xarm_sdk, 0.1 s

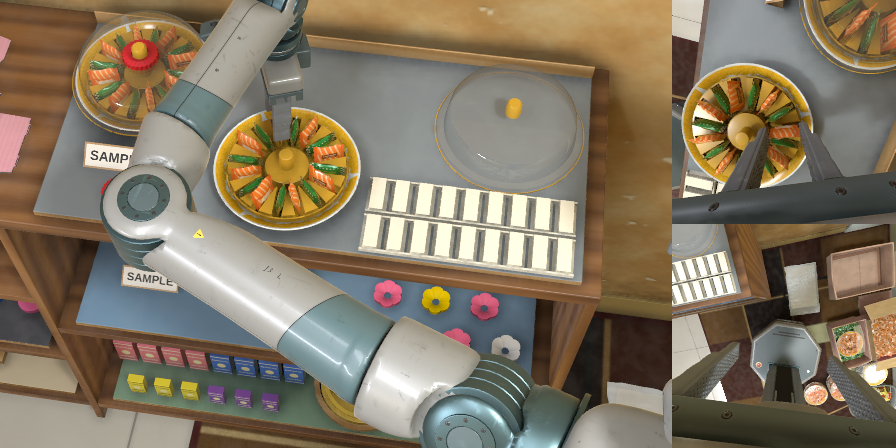R 357 64 1145, 0 0 -100, 0 -100 0, 128. L 442 709 906, -2 3 -100, 74 67 0, 44. Base. Camera -352 167 2213, 44 25 -86, 47 -88 -1
right.set_servo_cartesian([356.7, 64.3, 1144.9, 179.9, 0.2, 0.0])
right.set_gripper_position(850)
left.set_servo_cartesian([442.0, 709.0, 906.2, 179.8, -2.4, 132.1])
left.set_gripper_position(293)
base.move(0.0, 0.0, 0.0)

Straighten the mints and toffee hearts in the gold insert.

right.set_servo_cartesian([356.4, 64.4, 1144.9, 179.9, 0.2, 0.0])
left.set_servo_cartesian([439.5, 713.6, 908.0, 180.0, 3.9, 132.1])
left.set_gripper_position(277)
